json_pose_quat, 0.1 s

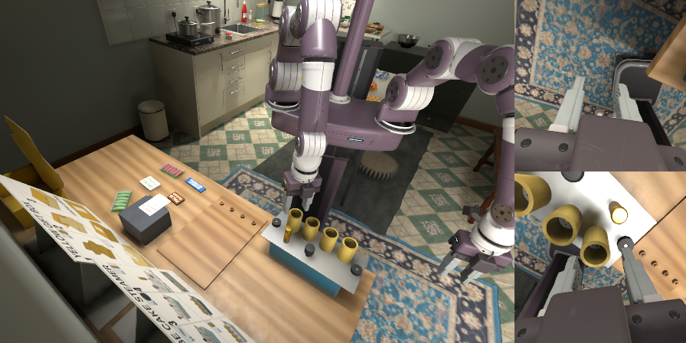R 381 -68 179, 1 0 -100, 50 -87 1, 52. L 469 343 172, 0 0 -100, -12 -99 0, 38. Base. Camera 928 -77 746, -75 -16 -64, -26 96 6
{"right": {"position": [0.381, -0.068, 0.179], "rotation": [0.002, 0.967, 0.256, 0.004], "gripper": 0.052}, "left": {"position": [0.469, 0.343, 0.172], "rotation": [0.000, -0.998, 0.061, -0.001], "gripper": 0.038}, "base": [0.000, 0.000, 0.000]}

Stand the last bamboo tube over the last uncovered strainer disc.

{"right": {"position": [0.395, -0.077, 0.214], "rotation": [0.002, 0.967, 0.256, 0.002]}, "left": {"rotation": [0.001, -0.998, 0.061, -0.001]}}
